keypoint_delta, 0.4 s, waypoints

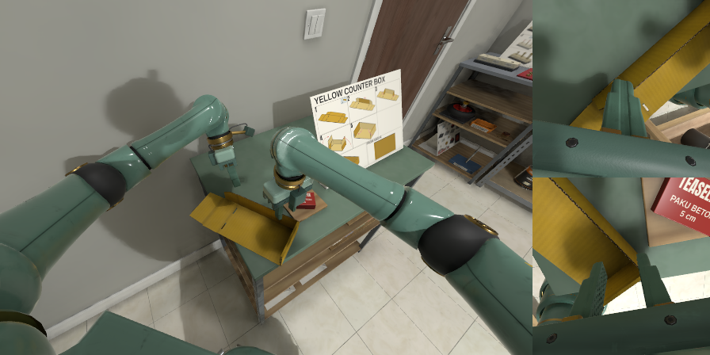R 51 455 304, 0 100 0, 84 0 55, 34. L -91 464 412, 24 92 -30, 20 -35 -91, 0. Base. Head 16 47. Camera 540, 0 73 68, 100 0 0

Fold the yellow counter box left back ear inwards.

R498525509511501489488501514 L475532512535483490523492492 B500500500 E500500
